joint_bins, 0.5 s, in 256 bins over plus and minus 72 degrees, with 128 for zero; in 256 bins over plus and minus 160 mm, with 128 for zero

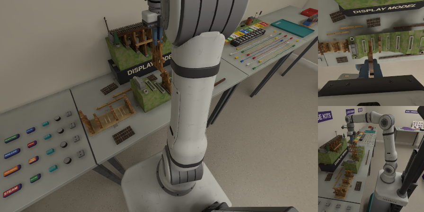R joints 18 10 90 1 80 -24, 517 -143 363, 0 1 -100, 10 -99 -1, 11. Torso joints 503. Base. Head -27 53. Camera -10 116 676, 53 -27 -80, -45 -89 0

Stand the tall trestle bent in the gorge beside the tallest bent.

139 135 109 128 139 117 16 128 128 128 128 128 128
